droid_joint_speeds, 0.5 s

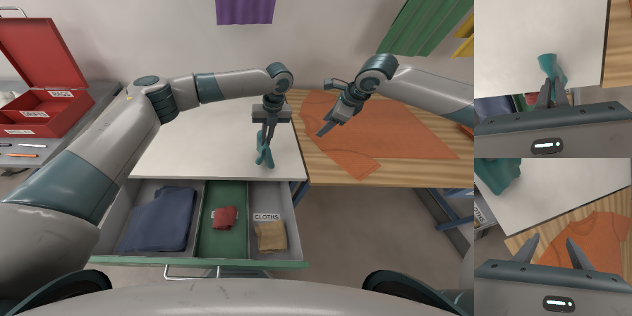R joints 88 60 -85 113 74 -82 -7, 636 -348 362, 34 0 -94, 81 -50 30, 71. L joints 86 0 -87 80 86 -92 79, 596 -118 311, 0 0 -100, 0 -100 0, 11. Torso joints 694. Base. Head 0 51. Camera 132 -2 794, 62 0 -79, 0 -100 0

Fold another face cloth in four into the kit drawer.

[0.00, 0.00, 0.00, 0.00, 0.00, 0.00, 0.00, 0.45, -0.01, 0.15, -0.01, 0.36, 0.01, -0.01, 0.21, 0.96, -0.001, 0.000, 0.000, 0.000, 0.00, 0.00]
